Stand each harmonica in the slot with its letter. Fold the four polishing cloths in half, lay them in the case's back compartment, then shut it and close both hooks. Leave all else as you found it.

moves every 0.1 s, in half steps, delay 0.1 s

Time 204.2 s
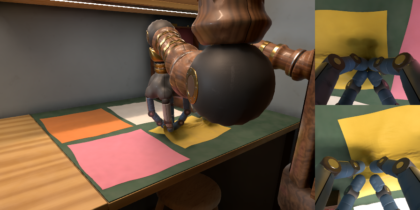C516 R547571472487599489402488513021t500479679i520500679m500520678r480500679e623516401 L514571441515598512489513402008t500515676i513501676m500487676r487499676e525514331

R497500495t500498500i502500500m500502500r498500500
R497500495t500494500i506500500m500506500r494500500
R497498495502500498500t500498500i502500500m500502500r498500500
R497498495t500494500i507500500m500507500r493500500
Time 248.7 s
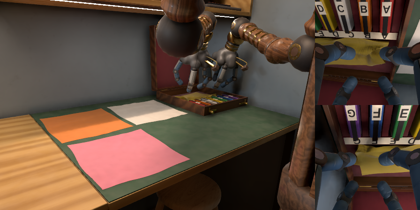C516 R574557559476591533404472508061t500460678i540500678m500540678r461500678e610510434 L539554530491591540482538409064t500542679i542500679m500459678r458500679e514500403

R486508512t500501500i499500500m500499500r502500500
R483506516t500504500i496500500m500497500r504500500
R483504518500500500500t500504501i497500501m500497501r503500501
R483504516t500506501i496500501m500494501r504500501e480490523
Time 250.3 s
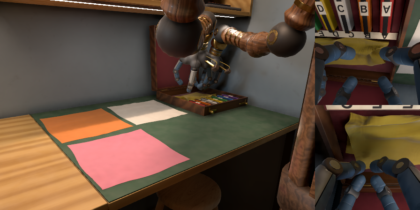C516 R560565575477593529404474508019t500482679i518500679m500521679r482500679e600501452 L539554530491591540482538409064t500542679i542500679m500459678r458500679e514500403

R488514512496500497500t500506497i493500496m500494497r508500496
R488514512497500495500t500502501i498500501m500497501r502500501
R488512510497502495500i500500502m500499502
R488510510496502497500m500499502r498500502
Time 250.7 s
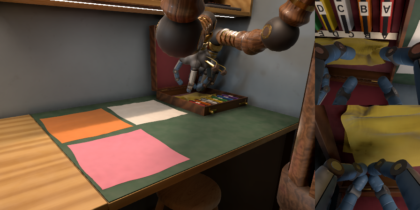C516 R557569579480594526403477509011t500486678i514500678m500516678r486500678e598498458 L539554530491591540482538409064t500542679i542500679m500459678r458500679e514500403

R493506505496500497500
R498500502
hold
R499498496
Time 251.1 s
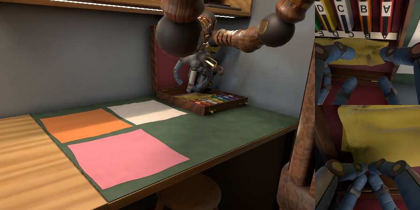C516 R556570580481595524403478510011t500485679i515500679m500515679r485500679e596494462 L539554530491591540482538409064t500542679i542500679m500459678r458500679e514500403

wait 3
R500498498
hold
R498498498
hold
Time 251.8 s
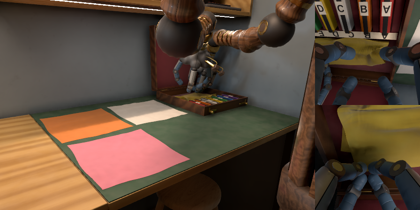C516 R556570580481595524403478510011t500485679i515500679m500515679r485500679e596494462 L539554530491591540482538409064t500542679i542500679m500459678r458500679e514500403

R498498498
hold
R500498498
R500500498
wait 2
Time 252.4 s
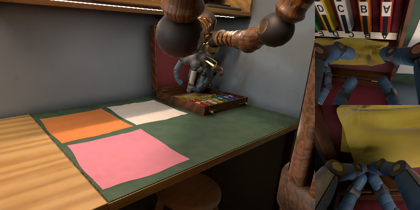C516 R556571581481595524403478510011t500485679i515500679m500515679r485500679e596494462 L539554530491591540482538409064t500542679i542500679m500459678r458500679e514500403

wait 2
R501498496
R501500494
R503500492
R503500490
R505500491
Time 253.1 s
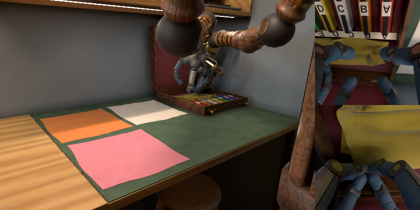C516 R556571580481595524403478510011t500485679i515500679m500515679r485500679e596495462 L539554530491591540482538409064t500542679i542500679m500459678r458500679e514500403

R506500489
R508500487
R508500487
R508500487
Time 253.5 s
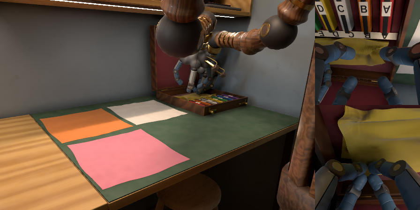C516 R558572578481595525403478510011t500485679i515500679m500515679r485500679e597496459 L539554530491591540482538409064t500542679i542500679m500459678r458500679e514500403

R506502487
R506502489
R505502491t500499500
R505502491
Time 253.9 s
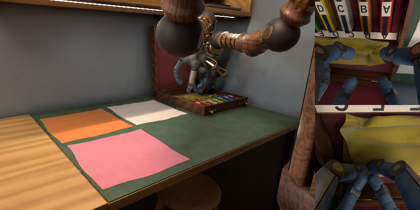C516 R559572576481595525403478510009t500486679i514500679m500515679r485500679e598498457 L539554530491591540482538409064t500542679i542500679m500459678r458500679e514500403

R503504490
Rt500498501i501499500
R501502494
Rt500497502
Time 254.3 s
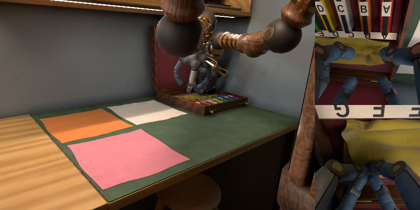C516 R560573575481595525403478510008t500487678i513501678m500515679r485500679e599499456 L539554530491591540482538409064t500542679i542500679m500459678r458500679e514500403

Rt500496502i502499501
hold
Rt500495502i503498501
hold
Ri503499502
Rt500495503
Rt500495503
R501500496t500495503
R500496498t500494503
R498492500
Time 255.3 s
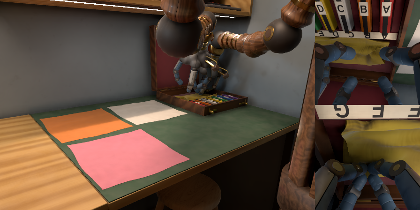C516 R560572575481595525403478510010t500486679i515500679m500515679r485500679e599499456 L539554530491591540482538409064t500542679i542500679m500459678r458500679e514500403

R495490505
R488490512t500498501i499500500
R485492516t500502499i499501499
R485496516t500504498
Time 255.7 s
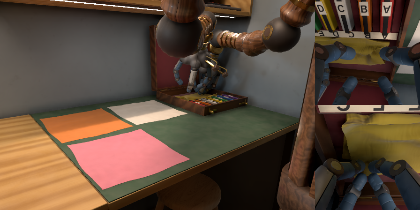C516 R559571577481595524403478510015t500481681i516499680m500515679r485500679e598498458 L539554530491591540482538409064t500542679i542500679m500459678r458500679e514500403

R488498512t500504498
R493504503
R498506500
R500504498
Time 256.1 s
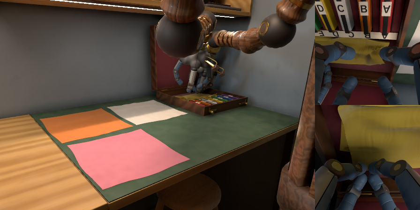C516 R557572580481595524403478510011t500485679i515500679m500515679r485500679e597495461 L539554530491591540482538409064t500542679i542500679m500459678r458500679e514500403

hold
hold
hold
R499500496
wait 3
R498500498
Rt500499501
hold
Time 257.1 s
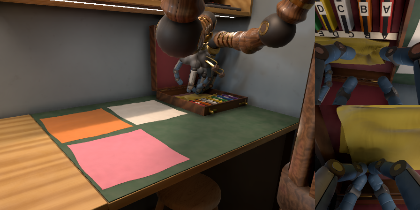C516 R557572580481595525403478510009t500486679i515500679m500515679r485500679e597495461 L539554530491591540482538409064t500542679i542500679m500459678r458500679e514500403

Rt500498501
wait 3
R499502496t500498501
R501500494
R501500492
R503502490t500497501
R506502489
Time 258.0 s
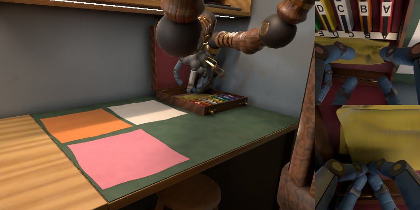C516 R557572579481595525403478510009t500486678i515500679m500515679r485500679e597495461 L539554530491591540482538409064t500542679i542500679m500459678r458500679e514500403

R508502487
R508502487t500496502i500499501
R508504487
R508504487
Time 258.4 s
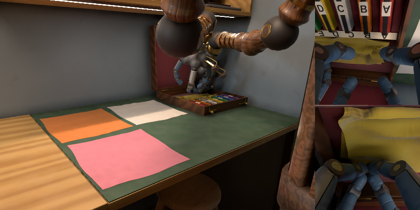C516 R558573577481595525403478510009t500486678i514501679m500515679r485500679e598497459 L539554530491591540482538409064t500542679i542500679m500459678r458500679e514500403

R508504487t500495503
R506504489i502498501
R505506491i503498501
Rt500494503
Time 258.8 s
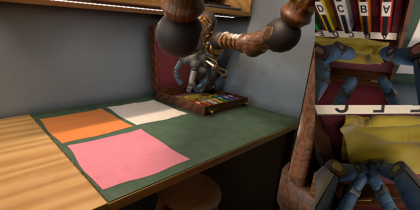C516 R560573576481595525403478510009t500487678i513500679m500515679r485500679e599498457 L539554530491591540482538409064t500542679i542500679m500459678r458500679e514500403

Ri504498501
Rt500493504
hold
Rt500492504
R501504494i503499502
R501502494t500491504
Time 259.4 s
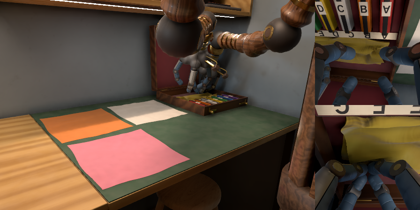C516 R560573576481595525403478510008t500487678i514500678m500515679r485500679e599498457 L539554530491591540482538409064t500542679i542500679m500459678r458500679e514500403

R503496494
R503492494t500492504
R505488491i500501500
R510488485i499501499
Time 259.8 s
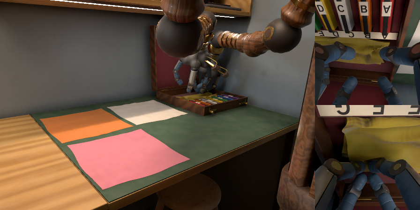C516 R560571575481595525403478510015t500481681i517499680m500515679r485500679e599499456 L539554530491591540482538409064t500542679i542500679m500459678r458500679e514500403

R517492482t500502499i498501499
R519492479498498500500t500506497
R517496478t500506497
R515500482
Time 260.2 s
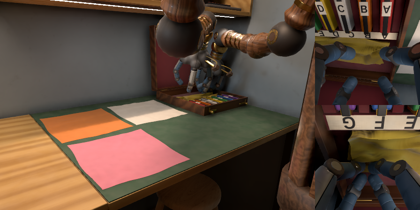C516 R564570571481595524403478509013t500483680i515500679m500515679r485500679e601501453 L539554530491591540482538409064t500542679i542500679m500459678r458500679e514500403

R510504487
R505508493
R500510498
R498508498
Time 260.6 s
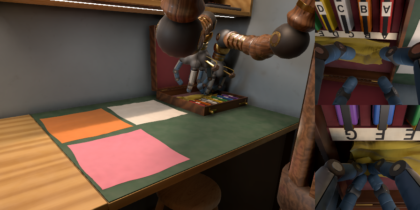C516 R566572570481595523403478509011t500485679i515500679m500515679r485500679e602502451 L539554530491591540482538409064t500542679i542500679m500459678r458500679e514500403

R498504498
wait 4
Rt500498501
Ri501499501
R501500496
hold
Rt500498501i502499500
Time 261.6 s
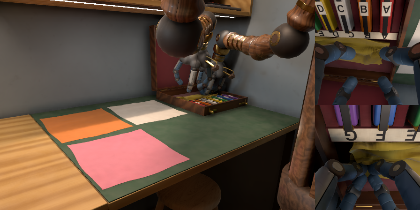C516 R566572570481595523403478509010t500486678i514500679m500515679r485500679e602502451 L539554530491591540482538409064t500542679i542500679m500459678r458500679e514500403

R499502496
hold
Rt500497502
hold
Ri501500501
R498502498
Ri501500501
R498502500t500496501
R495502503
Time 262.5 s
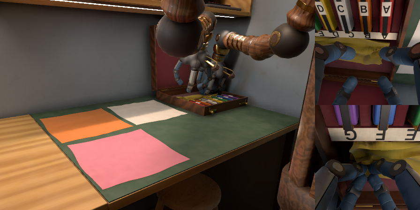C516 R566572570481595523403478509010t500486679i515500679m500515679r485500679e602502451 L539554530491591540482538409064t500542679i542500679m500459678r458500679e514500403

R493502505
R493502505
R493500507
R491500507
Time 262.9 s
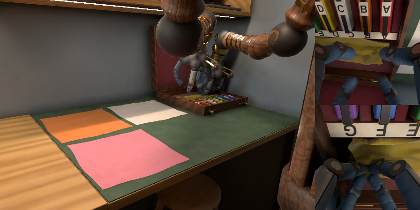C516 R565572571481595523403479509011t500485679i515500679m500515679r485500679e602501453 L539554530491591540482538409064t500542679i542500679m500459678r458500679e514500403

R491500507t500498502i501501501
R493498505
R495498503
R496500501t500499501
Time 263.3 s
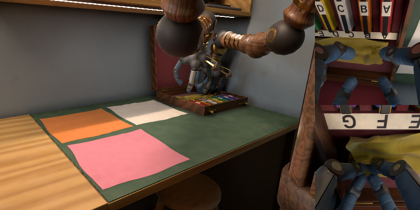C516 R563572573481595523403479509011t500484679i515500679m500515679r485500679e601500455 L539554530491591540482538409064t500542679i542500679m500459678r458500679e514500403

Ri499500500
hold
hold
R498496498t500499500
R498490498t500498500i501500499
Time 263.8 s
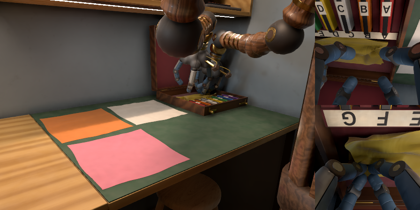C516 R563572574481595523403479509011t500485680i515500680m500515679r485500679e600500455 L539554530491591540482538409064t500542679i542500679m500459678r458500679e514500403

R498482498
R500474498i502500500m500502500r498500500
R501474496t500500499i502500500
R503480492t500499499i503500500m500503500r497500500
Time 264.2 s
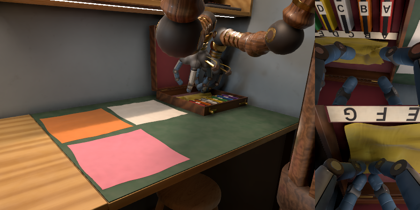C516 R563568574481595523403478509013t500483680i516500679m500516679r484500679e600500455 L539554530491591540482538409064t500542679i542500679m500459678r458500679e514500403

R504486488t500497500i504500500m500504500r496500500
R506490487t500498500i503500500m500503500r497500500
R506492487t500495500i505500500m500505500r495500500
R506492487t500498500i502500500m500503500r497500500
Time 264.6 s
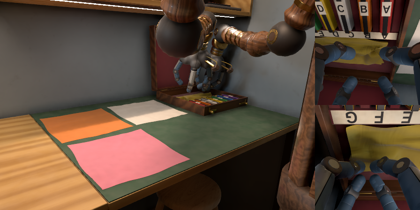C516 R564566572481595523403478509019t500481679i519500679m500519679r481500679e601501453 L539554530491591540482538409064t500542679i542500679m500459678r458500679e514500403

R506492487502502500500t500495500i505500500m500505500r495500500
R508492487t500497500i503500500m500503500r497500500
R508492487t500494500i506500500m500506500r494500500
R506492489t500498500i503500500m500503500r497500500
